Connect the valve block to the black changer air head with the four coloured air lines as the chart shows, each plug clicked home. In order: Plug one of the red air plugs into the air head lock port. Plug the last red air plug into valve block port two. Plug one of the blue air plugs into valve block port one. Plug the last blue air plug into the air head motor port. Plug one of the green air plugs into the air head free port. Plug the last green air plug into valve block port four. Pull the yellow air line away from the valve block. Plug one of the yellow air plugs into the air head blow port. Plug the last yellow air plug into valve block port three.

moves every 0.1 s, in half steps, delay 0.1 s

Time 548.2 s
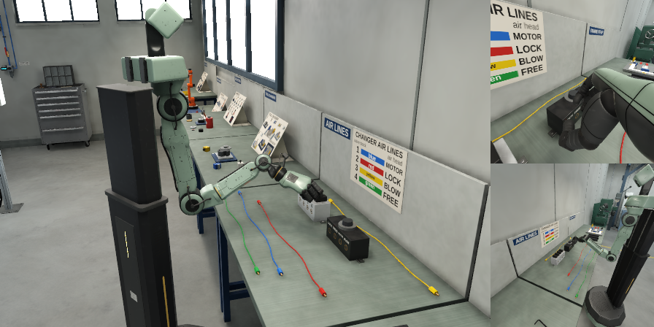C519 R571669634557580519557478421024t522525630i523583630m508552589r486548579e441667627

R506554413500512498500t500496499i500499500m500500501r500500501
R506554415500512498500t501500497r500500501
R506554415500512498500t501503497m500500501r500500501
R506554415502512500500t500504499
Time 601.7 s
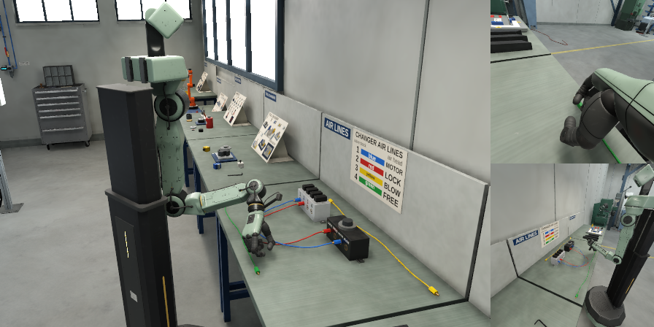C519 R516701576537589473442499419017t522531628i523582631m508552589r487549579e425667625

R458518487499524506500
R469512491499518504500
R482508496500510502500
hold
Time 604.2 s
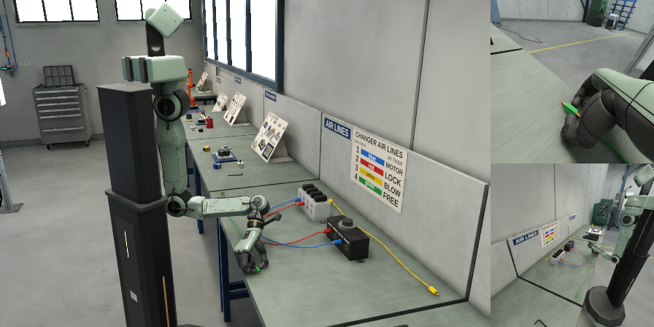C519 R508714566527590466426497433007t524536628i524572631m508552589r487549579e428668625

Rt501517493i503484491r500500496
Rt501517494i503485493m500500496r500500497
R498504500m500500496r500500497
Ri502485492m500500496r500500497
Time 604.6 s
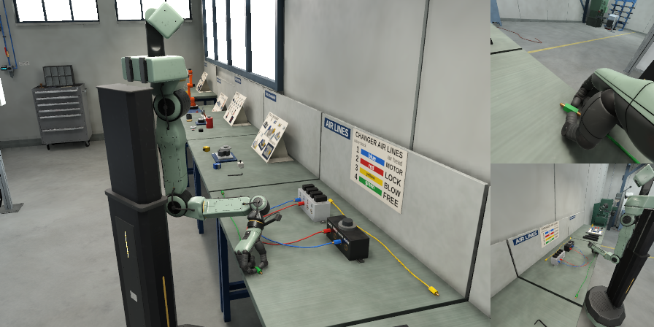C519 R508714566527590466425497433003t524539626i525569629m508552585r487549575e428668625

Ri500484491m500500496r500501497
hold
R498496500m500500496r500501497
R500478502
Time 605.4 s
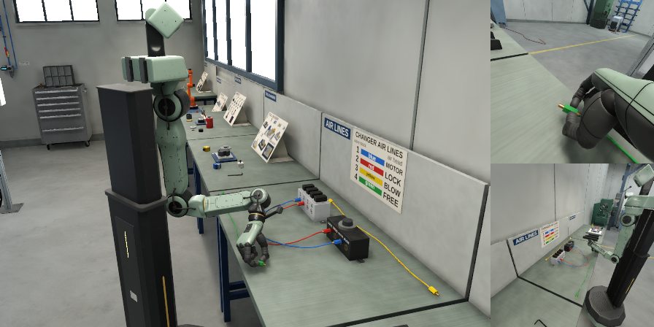C519 R511705568528590468429497429002t523540628i526568630m508553577r486551569e430668625

R578444545505464503500t502513494i502488493r500501499
R580448546505462503500t503515492i503486492
R581454544506462501500t503517491i503485491
R581462544506462501500
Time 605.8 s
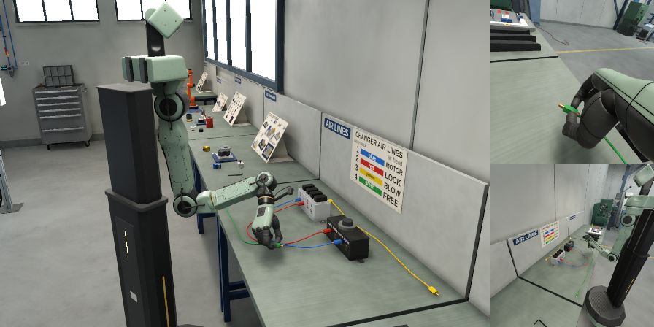C519 R528693579533592480451498413002t523540628i525568630m508554576r486552567e439667624

R578474545505462503500t502520490i502481489
R578484545505462503500
R581494544505462503500
R581504544505462503500
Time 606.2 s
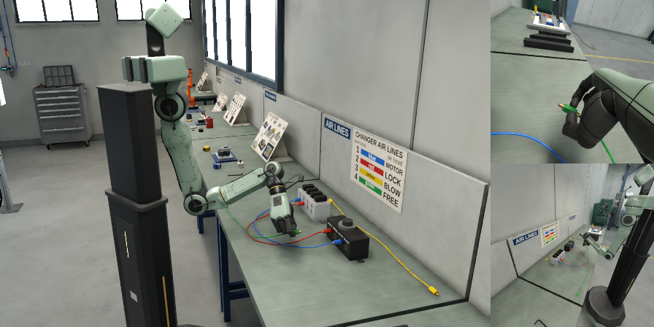C519 R546687589534594493478501403001t523541628i526568631m508554576r486552567e449666625

R581514544503462503500
R581522544503462503500
R579526543503464505500
R577530543503466507500t504520489
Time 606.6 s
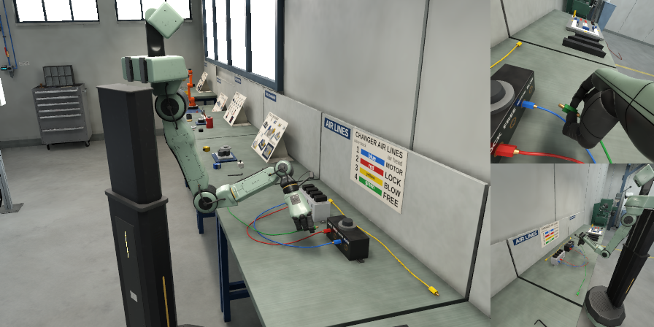C519 R564689600531595505506503400001t523541628i525568631m508554576r486552567e459664626

R566538535502472511500
R546548522498482518500
R530548511496492520500
R518540504497498516500
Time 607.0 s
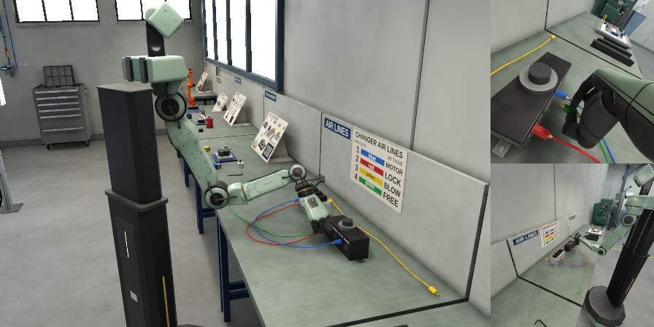C519 R577698608519598510526505404001t523541628i525568631m508554576r486552567e470660627

R510526502498500510500
hold
Rt504519490i503483490
Rt504514493i502487493m500500499r500500499
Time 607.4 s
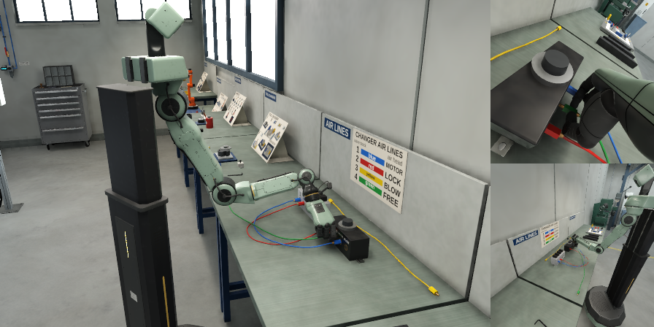C519 R580704609511599509527505404001t523541628i525568631m508554576r486552567e476657628

Rt503510496i501491496m500501498r500501499
Ri501492496m500500499r500500499
hold
R504500501r500500501
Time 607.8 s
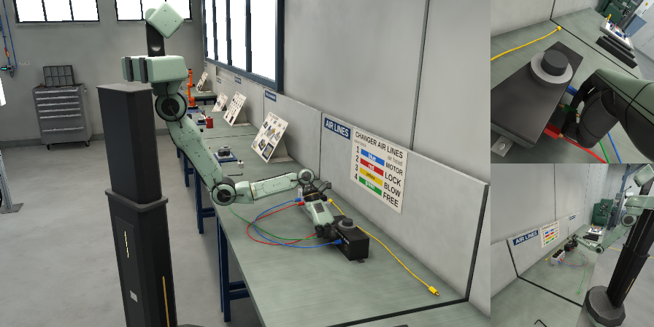C519 R580704609511599509527505404002t524540629i524568631m508555574r486552566e476657628

R510498502
R514498503
R512500502
Rt502511494i502491495m500500501r500499500
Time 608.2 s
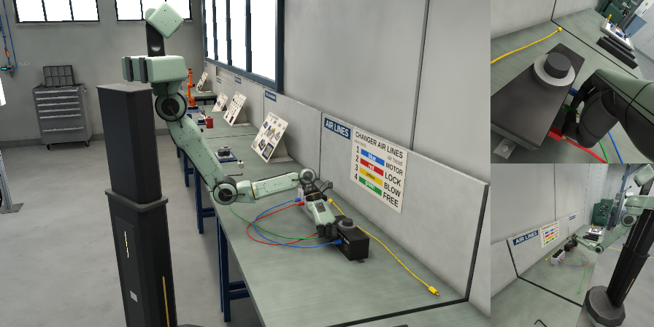C519 R581704609511599509527505404002t525540629i524568631m508554575r486552567e478656628

Rt502513493i502489494
Rt502515492i502487493
Rt503517491i503486492
R508500502500498498500t503520489i504483490
R519502506502498490500t503521488i504482489
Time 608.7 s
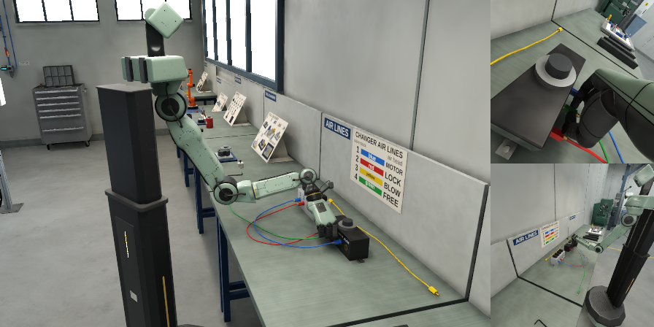C519 R582704610511599509527505404002t524540629i524568631m508554576r486552567e478656628

R530504511505498485500
R529502510505498487500
Rt502519489i504481487
R511502504
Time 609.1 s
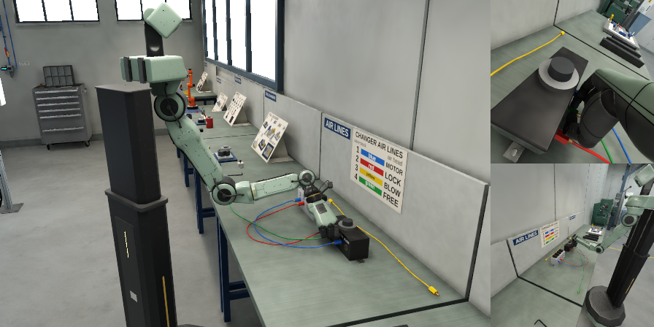C519 R584704610518598511528506404001t522541628i524568631m508554576r486552567e477657627

R504502501
R500502500
R498502500
hold
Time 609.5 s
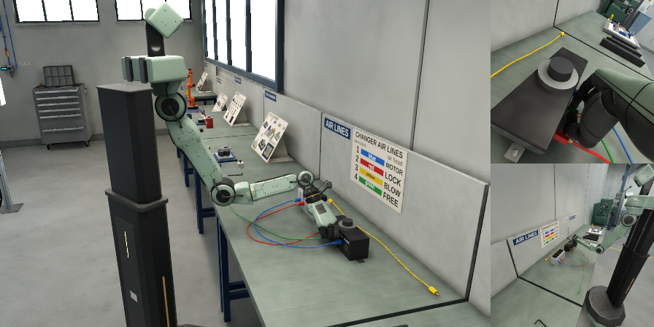C519 R584704610520597511528506404001t522541628i525568631m508554576r486552567e475657627

hold
Rt501510495i502490494
Rt499500500i500499500
Rt500499500i500501500
hold
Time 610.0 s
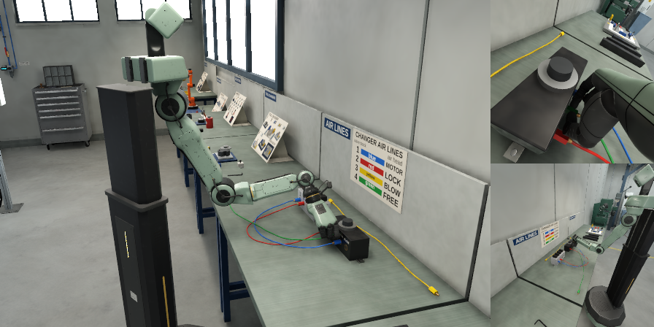C519 R584704610519597511528506404002t523540629i525569632m508554576r486552567e475657627

Rt500499500i500501500
Rt500498500i500502500
Rt500495500i500504500
Rt500494500i499505500
Ri499505500
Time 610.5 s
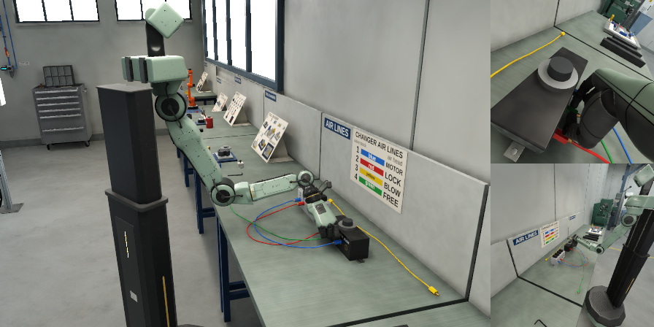C519 R584704610519597512529506404004t523539628i525570631m508554576r486552567e475657627

Rt500496500i499505500
R498494498
R495476497
R482458506500498500500t499502501m500498514r500497513
